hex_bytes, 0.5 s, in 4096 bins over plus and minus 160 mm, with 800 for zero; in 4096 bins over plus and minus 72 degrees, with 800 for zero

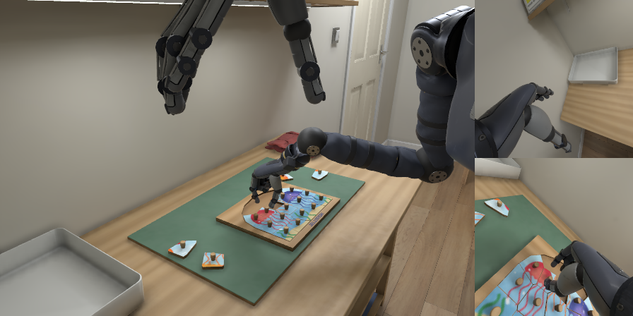R 70 476 867, -6 100 4, -88 -7 47, 16, tips 15 24 125, 15 66 126, 6 44 72, -10 41 65, -22 40 58. L 8 60 300, 0 100 0, 99 0 12, 96, tips 15 12 123, 21 -106 124, 4 -106 125, -13 -107 122, -28 -104 102. Base. Camera 543, 0 37 93, 100 1 0

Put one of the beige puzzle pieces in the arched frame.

D4D8C27D98388143D9DDE8008008008008008008017FF80F8007F3808800800800800800800800800800000800800800800800800800800800800800800800800800800800800
